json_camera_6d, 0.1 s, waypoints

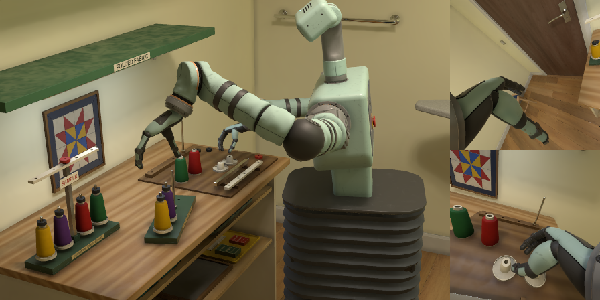R 2 -4 2525, -32 95 -4, -73 -22 65, 29, tips 12 18 105, 18 60 105, 3 60 105. L -153 19 1567, 3 94 34, 84 -21 50, 81, tips 13 10 103, 18 -89 104, 3 -90 105. Base. Camera 948, -3 -94 -34
{"right": {"position": [0.002, -0.004, 2.525], "rotation": [-0.609, -0.237, -0.757, -0.725, -0.219, 0.653], "gripper": 0.029, "thumb": [0.012, 0.018, 0.105], "index": [0.018, 0.060, 0.105], "middle": [0.003, 0.060, 0.105]}, "left": {"position": [-0.153, 0.019, 1.567], "rotation": [-0.545, -0.275, 0.792, 0.838, -0.209, 0.504], "gripper": 0.081, "thumb": [0.013, 0.010, 0.103], "index": [0.018, -0.089, 0.104], "middle": [0.003, -0.090, 0.105]}, "base": [0.000, 0.000, 0.000]}

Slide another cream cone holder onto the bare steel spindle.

{"right": {"position": [0.000, 0.005, 2.526], "rotation": [-0.608, -0.232, -0.759, -0.727, -0.223, 0.650], "gripper": 0.030, "thumb": [0.012, 0.018, 0.105], "index": [0.018, 0.060, 0.105], "middle": [0.003, 0.060, 0.105]}, "left": {"position": [-0.153, 0.020, 1.567], "rotation": [-0.543, -0.272, 0.794, 0.839, -0.215, 0.500], "gripper": 0.081, "thumb": [0.013, 0.010, 0.103], "index": [0.018, -0.089, 0.104], "middle": [0.003, -0.090, 0.105]}, "base": [0.000, 0.000, 0.000]}
